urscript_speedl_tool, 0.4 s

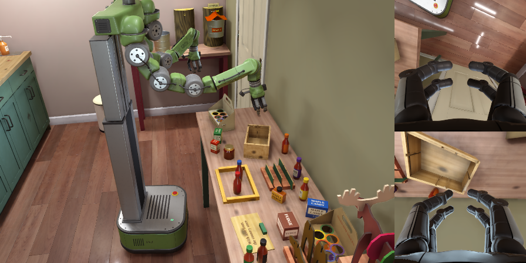R 304 847 1601, 22 97 4, -16 0 99, 26, tips 18 -21 147, 18 22 147, -18 21 146, -18 -21 146. L -54 846 2187, 0 100 0, -41 0 91, 26, tips 19 21 131, 18 -21 130, -18 -22 130, -18 22 131. Base. Camera 1879, -2 52 85, 100 4 0

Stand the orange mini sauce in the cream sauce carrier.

speedl(in_tool([-0.001, 0.002, 0.000, 0.00, 0.00, 0.00]), a=5) # right
rq_move(201) # right
set_thumb([0.000, 0.000, 0.000]) # right
set_index([0.000, 0.000, 0.000]) # right
set_middle([0.000, 0.000, 0.000]) # right
set_ring([0.000, 0.000, 0.000]) # right
speedl(in_tool([-0.001, 0.002, 0.001, 0.00, 0.00, 0.00]), a=5) # left
rq_move(201) # left
set_thumb([0.000, 0.000, 0.000]) # left
set_index([0.000, 0.000, 0.000]) # left
set_middle([0.000, 0.000, 0.000]) # left
set_ring([0.000, 0.000, 0.000]) # left
set_base([0.084, -0.264, 0.181])
